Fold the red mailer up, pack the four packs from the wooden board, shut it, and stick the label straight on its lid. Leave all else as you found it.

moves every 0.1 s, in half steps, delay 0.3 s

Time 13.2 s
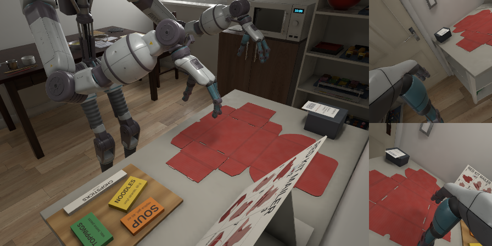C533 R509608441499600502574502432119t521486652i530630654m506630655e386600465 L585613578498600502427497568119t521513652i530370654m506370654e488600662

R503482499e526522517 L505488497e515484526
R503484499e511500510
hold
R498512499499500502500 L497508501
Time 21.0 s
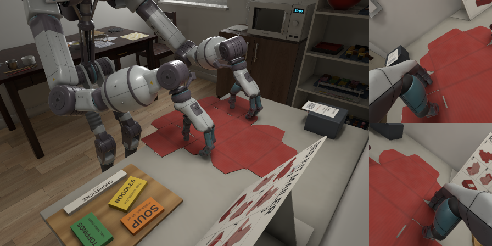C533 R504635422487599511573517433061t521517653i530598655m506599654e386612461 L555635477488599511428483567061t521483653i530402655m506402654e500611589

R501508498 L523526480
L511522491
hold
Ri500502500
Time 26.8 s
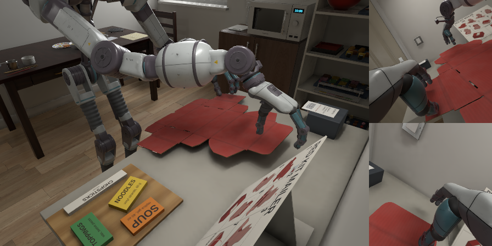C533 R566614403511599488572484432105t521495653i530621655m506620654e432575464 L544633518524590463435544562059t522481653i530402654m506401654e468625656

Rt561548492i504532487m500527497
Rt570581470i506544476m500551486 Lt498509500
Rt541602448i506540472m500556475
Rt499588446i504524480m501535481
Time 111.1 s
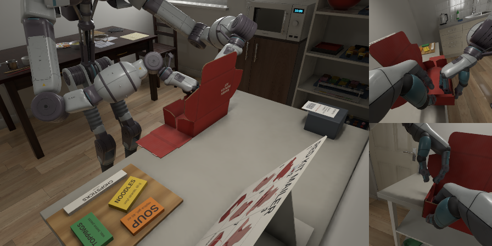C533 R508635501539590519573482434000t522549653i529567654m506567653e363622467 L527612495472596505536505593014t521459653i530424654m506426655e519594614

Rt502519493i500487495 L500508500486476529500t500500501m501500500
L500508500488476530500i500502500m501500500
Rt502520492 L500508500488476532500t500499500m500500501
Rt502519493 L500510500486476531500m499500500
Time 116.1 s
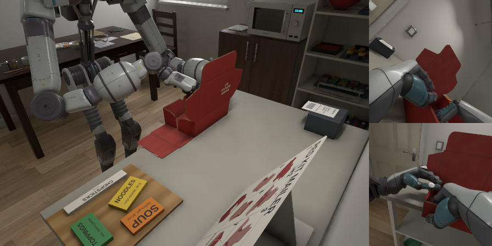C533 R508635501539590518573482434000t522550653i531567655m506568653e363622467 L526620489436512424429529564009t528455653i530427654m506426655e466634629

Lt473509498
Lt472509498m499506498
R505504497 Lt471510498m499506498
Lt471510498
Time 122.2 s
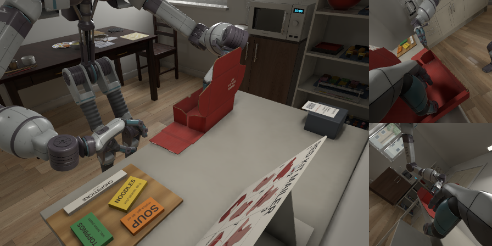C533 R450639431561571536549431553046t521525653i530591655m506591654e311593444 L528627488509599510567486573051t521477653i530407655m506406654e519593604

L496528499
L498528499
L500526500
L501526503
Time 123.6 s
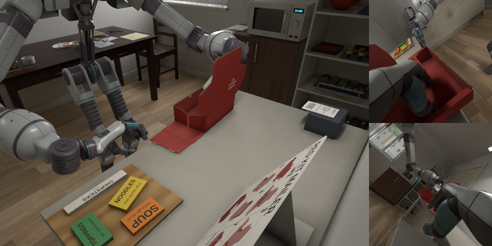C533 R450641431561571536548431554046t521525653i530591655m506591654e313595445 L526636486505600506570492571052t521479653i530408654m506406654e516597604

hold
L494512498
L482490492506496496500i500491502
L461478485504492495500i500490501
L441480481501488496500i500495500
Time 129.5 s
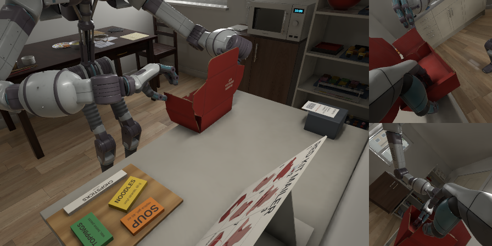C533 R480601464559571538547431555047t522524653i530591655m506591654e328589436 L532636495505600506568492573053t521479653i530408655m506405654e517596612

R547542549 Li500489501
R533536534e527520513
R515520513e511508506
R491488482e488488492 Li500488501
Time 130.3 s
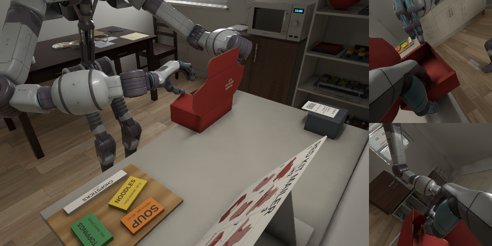C533 R495606482559571538547431555044t521527653i530591655m506591654e342595438 L532636495505600506568492573054t521479653i530406654m506404654e517596612

R435522416e439492505
R437540416t501498500e444498511 Li501487501
R440554419e452500512
R446558426501498503500t501500500e463500509 Li501486501m500499501
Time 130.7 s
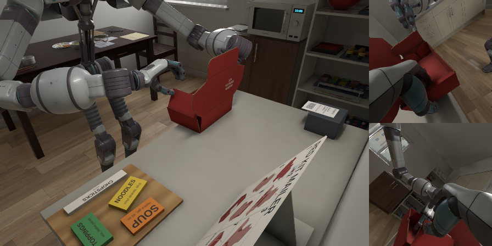C533 R484601468560571538547431555045t521526653i530591655m506591654e331590436 L532636495505600506568492573054t521479653i530406654m506404655e517596612

R450550429500496506500t500503500i500498500m500499500e477492501 Li501486501
R452520428499492515500t500506500i500495500m500496500e490472484 Li501487500m499499500
R458488423500488521500i500495500e504454470
R473484414498484525500t499505500i500495500m500496500e533456464
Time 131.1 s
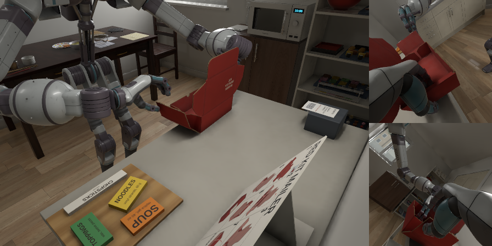C533 R471611453559571538547431555047t522524653i530591655m506591654e320590438 L532635495505600506568492573054t521479653i530405655m506404655e517596612

R494502408500484525500t499504500i500495500m500496500e561470467
R514526412500488519500t500504500i500495500m500496500e575490476
R527546425500494513500t500503500i500497500m500496500e578504487
R540564448t500506499i500496499m500499500e577518498 Li500488501
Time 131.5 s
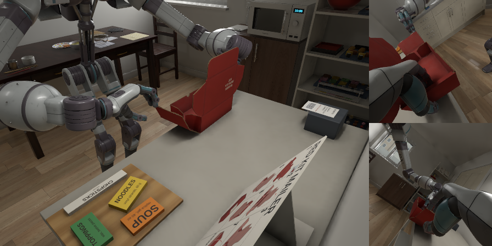C533 R461612438548577542550437559036t522530653i530586655m506587654e321583434 L532636495505600506568492573055t521479653i530404654m505404654e517596612

R548566469t500501500i500499500e572522505
R536550486t500502499i500498499m499500500e547516505 Lm500500501
R519522494497500501500t500498500i500501500m500499500
Rt500499500
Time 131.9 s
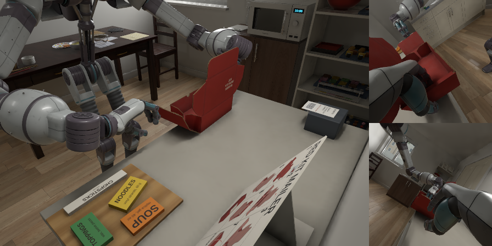C533 R464619423538581545552441562027t521534653i530581654m506583654e336583431 L532636495505600506568492573055t521479653i530404654m505404654e517596612

Ri500502501
R503502499
hold
R504504499 Li500488502m501500501
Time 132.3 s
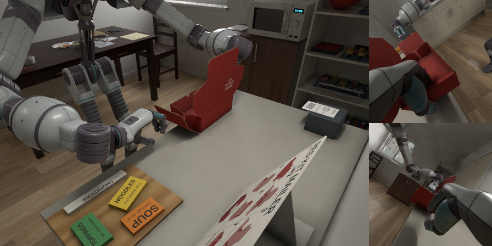C533 R469625421538581544552442562026t521535653i530581654m506582654e342585432 L532636495505600506568492573055t521479653i530404654m505404654e517596612

hold
R503506499
hold
R503504497 Li500489501
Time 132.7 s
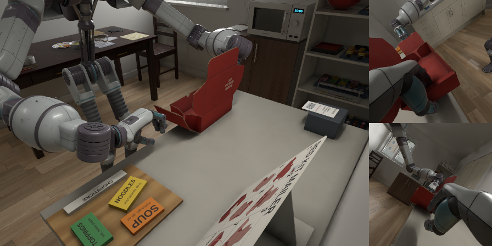C533 R469625422538581544552442562027t521535653i530582655m506582654e342585432 L532635495505600506568492573055t521479653i530405655m506404655e517596612

Li500489500
R511494506501498498500
R524482523501494496500 Lm500500499
R539472536501492492500
R543470541503492490500 Li499488501
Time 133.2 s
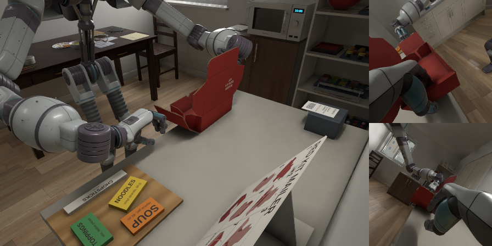C533 R469625422538581544552442562027t521535653i530582655m506582654e342585432 L532635495505600506568492573054t521479653i530405655m506405655e517596612

R539474540508494490500t500498500i500501499m500501500
R538482540513498487500i500501499e518518510
R534488536517500487500t500496500i500504500m500504500
R533490534516502489500
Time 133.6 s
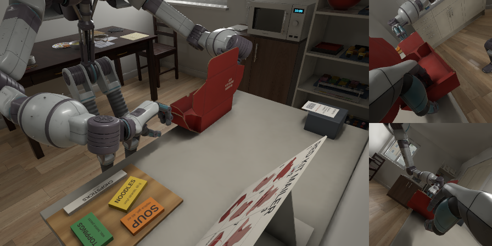C533 R475620428540579547547439564027t521535653i530582655m506582654e346587432 L532636495505600506568492573054t521479653i530405655m506405654e517596612

R535488535514502490500t500496500i500504500m500504500 Li500489501
R537490535511502491500t500497500i500503500m500503500
R539492540508500494500t500497500i500503500m500503500
R541494543t500497500i500503500m499505500e520510509
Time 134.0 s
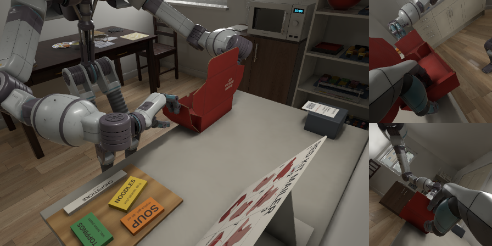C533 R483615438546570555540428557034t521531653i530585654m506585654e350592436 L532636495505600506568492573054t521479653i529405655m506405654e517596612

R543498548502500501500t500497500i500503500m499505501e521508507
R543508548t500497500i500503500e522510509 Li501489501
R539518542497502503500t501497500i500504500e521508507
R532520531491502510500t501497500i500504500m501502500
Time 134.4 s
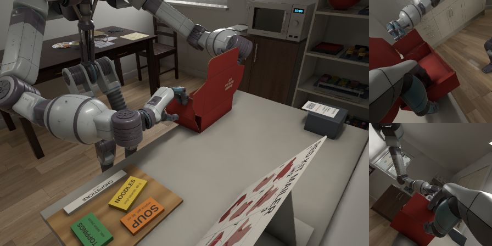C533 R489613445549566558537425554040t521528653i530588654m506589654e354595438 L532636495505600506568492573054t521479653i530405655m506405654e517596612

R523522520485502514500t500497500m501503499
R518522516482500515500t500495500i500503500m501505499
R516524516480500517500t500496500m500504500
R518526516476500522500i500502500m500502500
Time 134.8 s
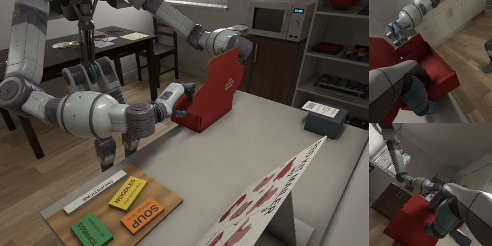C533 R497615454547568556540427555048t521525653i530593654m505592655e358596439 L532636495505600506568492573054t521479653i530405655m506405654e517596612

R517524514471500524500t500501500i500500501m500498500
R515520511470500526500t500501500e523448469 Li500489500
R510518508470500526500t500502500i500498500
R509514505470500526500t500503500m500501500
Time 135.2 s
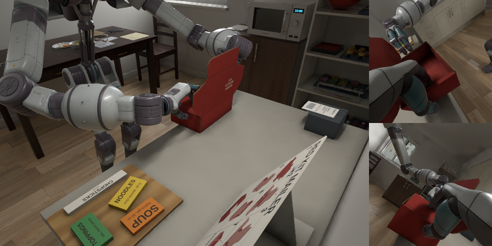C533 R500620458536583543550444566056t521520653i530596654m506597654e362589434 L532636495505600506568492573054t521479653i530405655m506405654e517596612

R507514504471500524500t500507499i500495499m500499500
R508512502472498522500t500506500i500497500 Lm499500501
R506516502471498524500i500497500 Li500489502
R506516502471498524500t500503500i500497500
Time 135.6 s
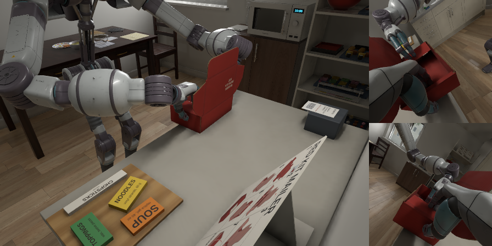C533 R501624459522594527557465575052t521522653i530594655m506595654e366581430 L532636495505600506568492573054t521479653i530404654m506405654e517596612

R506518500474500521500t500503500i500496500m500498501e539462492
R503518497482500515500t500503500 Li500489501
R502518494489498509500t500504500i500497500m500497500
R500518494494498506500i500497500m500497500 Li500490501
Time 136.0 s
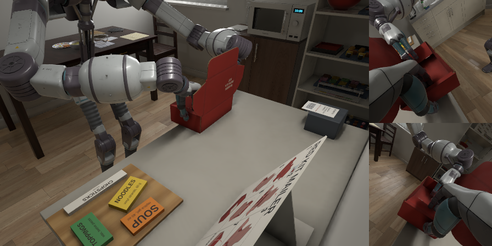C533 R501626459506600507560491580046t522527653i530591654m506594654e374573428 L532636495505600506568492573054t521479653i530405654m506405655e517596612

R500518494496498505500t500504499i500497499
R500518494497498503500i500497500m500497500 Lm500499500
R500518494t500503500
R498518493500498500500t500502500i500498500
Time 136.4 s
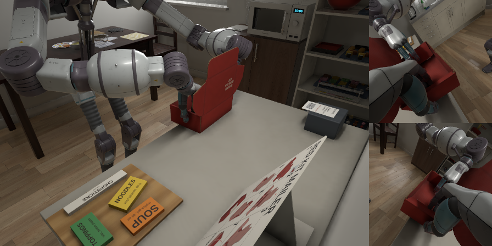C533 R500629459498600498560503580039t522530653i530588654m506591654e378569427 L532636495505600506568492573054t521479653i530404655m505405655e517596612

R498518493t500502500i500497500m500498500 Lm501499500
R499518491502496501500t500502500
R501514492t500502500i500497500 Li500490501
R501508492t500502500m499498500
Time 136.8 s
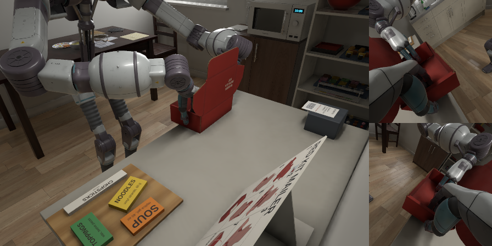C533 R500632458497600496559505581033t522534652i530586654m506588654e378570427 L532636495505600506568492573054t521479653i530405655m505405655e517596612

Rt500502500i500497500
R501502496500500500500t500503499i500496499m500498499
Rt500504499i500494498m500498499
Rt500505499i500493498m500497499 L503504497500500500500m499500500
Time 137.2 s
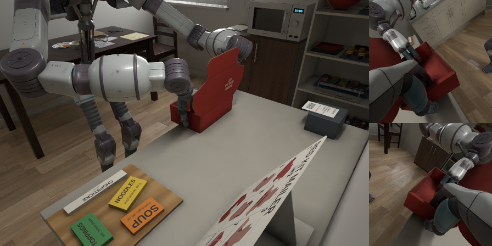C533 R499633457497600497557504582030t522536652i530585654m506586654e378571428 L532636495505600506568492573055t521479653i530405655m506404655e517596612

Rt500504499
Rt500505499i500494499m500498500 L501504496i500493500
Rt500507499 Li500503500
R499502502t501508498i499493499m500499500 Li500505499
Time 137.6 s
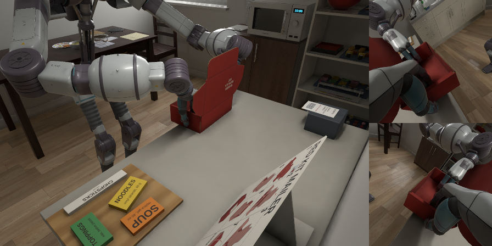C533 R499634457497600497557504582025t522538652i530583654m506583653e378571428 L532635495503600505568494573058t521479653i530398656m506404655e517596612

Rt501509498i499492499m500498500 Li500506499
R499500502t501510497i500491498m500497499 L499514504503500497500i500506499
R496496501503500499500t501511497i500490497 L498528508506500494500i500504500
R494494498t501513496i500489497m500497499 L499532510506498494500i500504500
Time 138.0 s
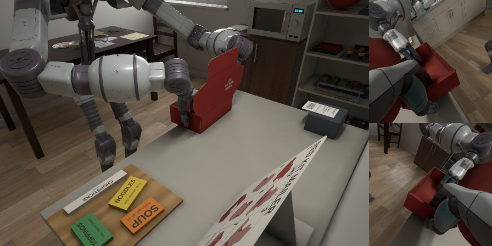C533 R499633456497600497557504582023t522539652i530583654m506582653e378571428 L532635495504600506568493573057t521480653i530400655m505404655e517596612

R497496497t501514497 Li500505500
R501498496t501513496i500488497m500497499 Lm501500500
Rt501513496i500487496m500496499 Li501505501
Rt501514495i500485496m501495499 Li501505501m501500500
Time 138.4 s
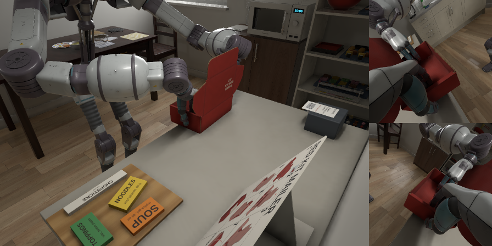C533 R498632456498600498557503582020t522541652i530581654m506581653e377571427 L532635495506600507568491573056t521480653i529402654m505404654e517596612

Rt501515495 L503530509508502494500i501506501
Rt501516495i499484496m500495499
hold
Rt501518494i499483495m500494498 Li501507501
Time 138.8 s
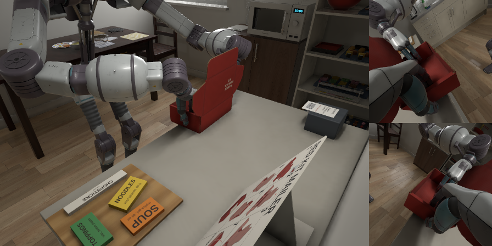C533 R498632456498600498557503582019t522542652i530582654m506580653e377571427 L532636495505600506567493574056t521480653i529403654m506405654e517596613

R503496497 L503532509
R503492497t502521493i500481494m501493498
R503490497 Li502507500
Rt502523492i500480494m500493498
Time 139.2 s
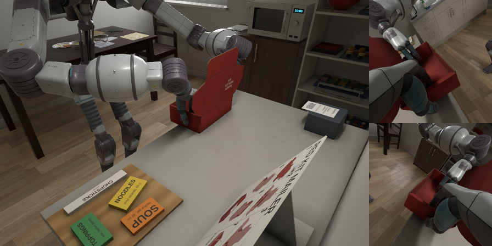C533 R498632456498600498557502582018t522542652i529581655m506580654e377571427 L532636495505600506568493573055t521480653i529403655m506405654e517596612

Rt502523492i500481494m500493498 Li501507500
Rt502523491i499482494m500494498
Rt503521491i499484494m500494498 Li501505500
Rt503522491i499483494 L503534509i501504500
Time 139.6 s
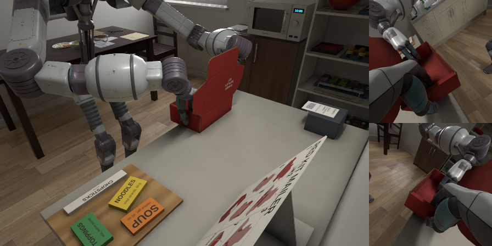C533 R498632456498600498557503582011t522545651i530577654m506576653e376571427 L532635495504600506568493573055t521480653i530405655m506405654e517596612

Rt503523490i500482493m500494498 Lt500499500
Rt503524490i500481493 Li501503500m499500500
Rt504526489i500480493m500493498
R504502501t504527488i499479492 Li500502501
R504508501t504528488m501492497
R502514501 Lt500498500i500501501
R504516499
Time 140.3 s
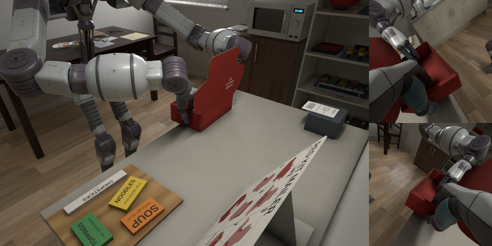C533 R498631456498600498557503582004t522549651i530573654m506572652e377571427 L531635495505600506568493573054t521480653i530407654m506405654e517596612

R503522499
R503528499 L504532508i501500500
R503530499
R503530499i501479491m500492497
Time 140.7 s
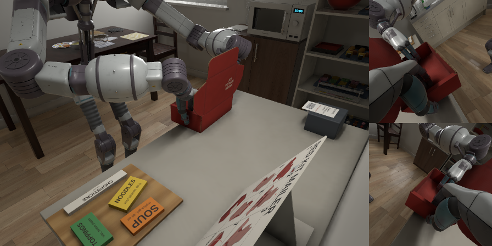C533 R498632456498600498557502582003t522548651i528572654m506571653e377571428 L531636495505600506568492573053t521479653i530407655m505405654e517596612

Li502500501
Lm501500501
Li502499502
hold
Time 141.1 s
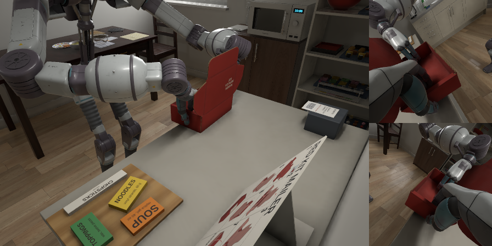C533 R498633456499600498557502582003t522548651i529572654m506571652e377572428 L531636495505600506567492573053t521479653i529406654m505405654e517596612

L504530508t501499499
L502500507i502498501
L499456508
L498412506
L497384503t500500501i499504500m499501500
L491406503500494500500t499497501i498508499m499505500
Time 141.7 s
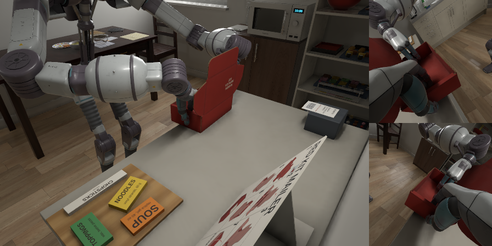C533 R498633456499600498558502582003t523548651i530572654m506571652e377572427 L531635496505600508567491573053t522478653i531405655m506405655e518595613

L485436499499484504500t499493501i499508499m500508500
L480468496497474510500t500490500i499508499m500506499
L475490492494468511500t500495500m500506500
L473504491492464512500t500496500i500503500m500504500
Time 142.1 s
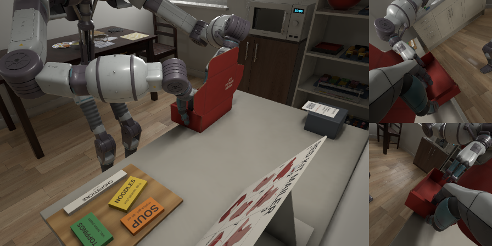C533 R499633456499600498557502582003t523548651i531572654m506571652e377572428 L530616497508599508567489574050t522478653i530408655m506406655e521590613

L473504493490462511500t500497499i500502500m500502500
L473504493490460511500t500501500i500499500m500501500
L473504493492460510500t500499500i500499500
L471506491492462512500i500499500m500501500
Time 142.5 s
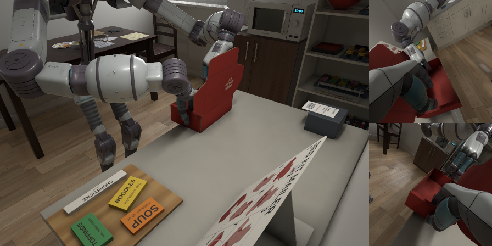C533 R499633456499600498557502582003t523548652i531572654m506570652e377572428 L524611496500600505550496587035t521470653i530416654m506414655e520592617

L471506491490462511500
L471506493491462510500
L473504493491462510500
L471504493492462512500
